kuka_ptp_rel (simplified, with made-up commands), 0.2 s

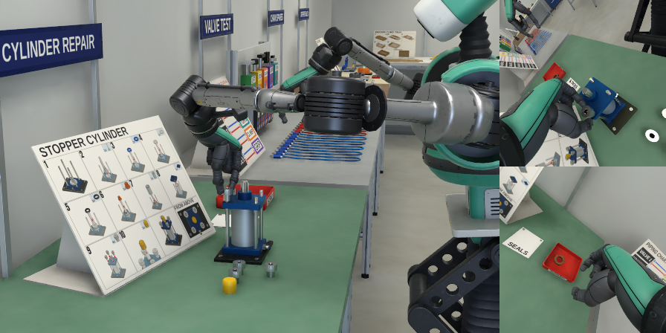R joints 46 74 -17 128 69 -90 41, 444 -290 231, 0 0 -100, 100 -1 0, 22, tips 15 22 124, 15 73 126, 7 44 74, -10 40 66, -21 39 59. L joints 105 38 -101 73 134 -79 -80, 523 130 153, 0 1 -100, 34 94 2, 15, tips 15 -26 124, 15 -67 126, 7 -45 63, -10 -43 56, -22 -42 51. Torso joints 268. Base. Camera 178 1563 525, 20 -96 -22, -98 -20 0

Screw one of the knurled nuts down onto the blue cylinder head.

R: PTP_REL {A1 0.13, A2 -0.15, A3 -0.08, A4 -0.07, A5 -0.07, A6 -0.12, A7 -0.04}
L: PTP_REL {A1 4.48, A2 7.82, A3 -4.53, A4 13.24, A5 -6.76, A6 16.89, A7 25.58}
L: GRIP(16.1)
